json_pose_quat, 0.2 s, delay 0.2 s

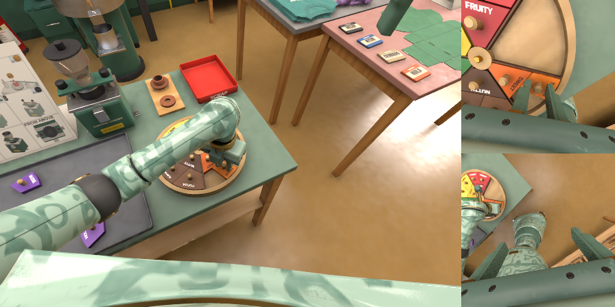R 362 -197 1285, 0 0 -100, 0 -100 0, 110. L 423 48 845, 0 0 -100, -36 -93 0, 25. Base. Camera 122 5 1397, 53 4 -85, 8 -100 0
{"right": {"position": [0.362, -0.197, 1.285], "rotation": [0.000, -1.000, -0.001, 0.002], "gripper": 0.110}, "left": {"position": [0.423, 0.048, 0.845], "rotation": [0.001, 0.983, -0.183, 0.000], "gripper": 0.025}, "base": [0.000, 0.000, 0.000]}

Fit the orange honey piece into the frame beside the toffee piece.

{"left": {"position": [0.421, 0.063, 0.875], "rotation": [0.001, 0.988, -0.153, 0.001]}}
